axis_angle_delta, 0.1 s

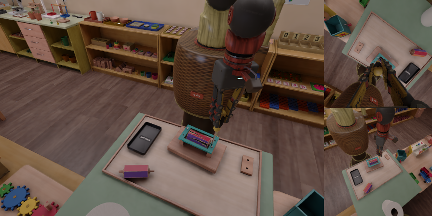R 426 142 940, 0 0 -100, 64 -77 0, 24. Camera 853 170 1312, -67 -36 -65, -47 88 0

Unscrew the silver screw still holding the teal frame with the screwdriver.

position: 0.1 0.1 -0.3; rotation: 0.48 -0.88 -0.03 0.1; gripper: 1.5
